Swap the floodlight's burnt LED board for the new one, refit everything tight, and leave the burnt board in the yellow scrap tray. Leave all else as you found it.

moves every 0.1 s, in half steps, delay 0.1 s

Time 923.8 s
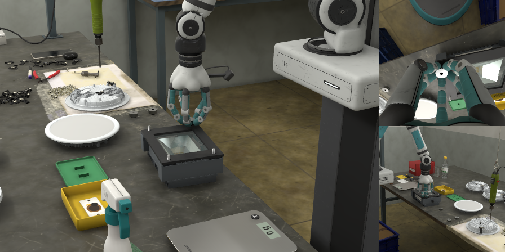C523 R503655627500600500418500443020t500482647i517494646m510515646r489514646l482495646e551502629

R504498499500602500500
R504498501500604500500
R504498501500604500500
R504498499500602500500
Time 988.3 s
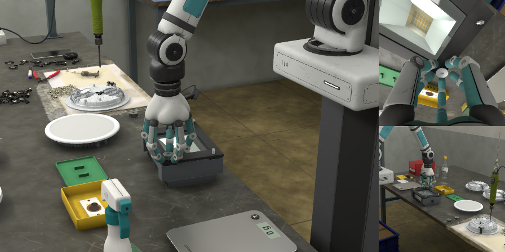C523 R490655577500600500504500400034t500475647i524492646m515520646r485520647l476492647e544511605

R502498501500396500500
R500498502500396500500
R500500502500396500500
R500500502500396500500
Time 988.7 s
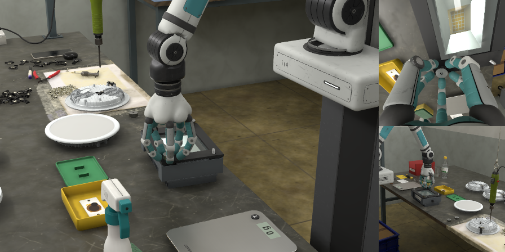C523 R490655577500600500567500426034t500475647i524492646m515520646r485520647l476492647e544511605

R500498502498396500500
R500498502498396500500
R500498502500426500500
R500498502500470500500
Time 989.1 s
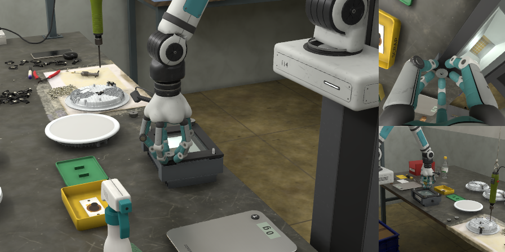C523 R490655577500600500600500505034t500475647i524492646m515520646r485520647l476492647e544511605

R500498502500494500500
hold
Rt500501500
Rt500504500i497501500m498497500r502497500l504501500
R502498501500502500500t500505500i494502500m497497500r503496500l505501500
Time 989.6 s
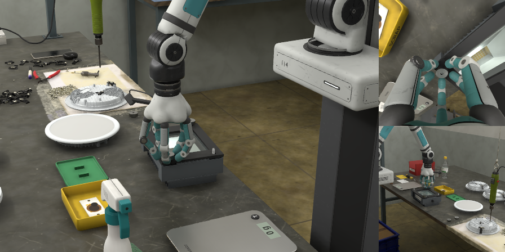C523 R490655577500600500598500519034t500475647i524492646m515520646r485520647l476492647e544511605

Rt500505500i496502500m497497500r503496500l505501500
R500498502500504500500t500505500i496502500m497497500r503496500l505502500
R500498502500516500500t500504500i496502500m497496500r503496500l505502500
R500498502500534500500t500499500i496501500r500499500
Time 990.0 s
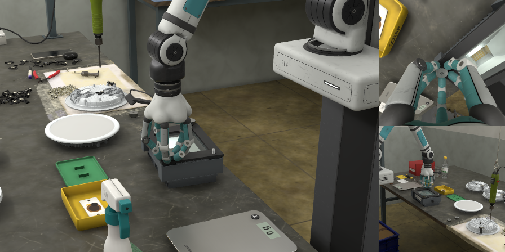C523 R490655576500600500599500517025t500480647i520494646m512517646r488517647l481494647e544511605

R503500503500560500500t500504498i496501498m498497498r503495497l505501497
R501500504500586500500t500508496i491503495m494493495r506491494l510502494
R500500502500598500500t500510495i490504493m493492494r507490493l512503493
R500498502500600500500t500510495i489505494m493491494r508489493l513503493
